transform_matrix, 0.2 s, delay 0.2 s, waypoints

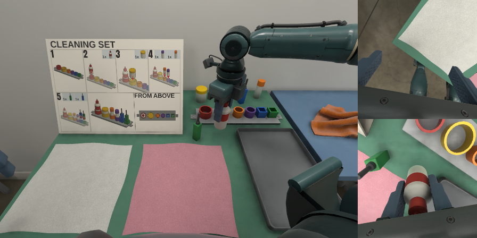R 414 -325 94, -1 -2 -100, 35 -94 1, 36. L 386 229 164, 0 0 -100, 0 -100 0, 110. Base. Head -25 42. Camera 105 -35 435, 67 -31 -67, -42 -91 0
right matrix: 0.936 0.352 -0.008 0.414 0.352 -0.936 -0.016 -0.325 -0.013 0.012 -1.000 0.094; gripper: 0.036
left matrix: 1.000 0.002 0.000 0.386 0.002 -1.000 -0.001 0.229 0.000 0.001 -1.000 0.164; gripper: 0.110
base: 0.000 0.000 0.000
head: -0.437 0.733

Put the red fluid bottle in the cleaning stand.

right matrix: 0.936 0.351 -0.007 0.452 0.351 -0.936 -0.014 -0.326 -0.012 0.011 -1.000 0.113; gripper: 0.031
left matrix: 1.000 0.001 0.001 0.387 0.001 -1.000 -0.001 0.229 0.001 0.001 -1.000 0.164
